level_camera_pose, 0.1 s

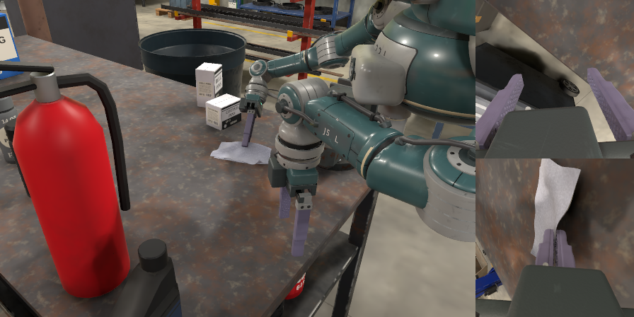R 26 534 948, -21 70 -69, 20 72 67, 2. L 91 429 471, 0 100 0, -13 0 99, 80. Camera 1440, 0 53 85, 100 -1 0
R507634487479570431520572567002 L523607368500600500487500599080

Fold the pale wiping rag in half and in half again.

R507633487485572432515569571000
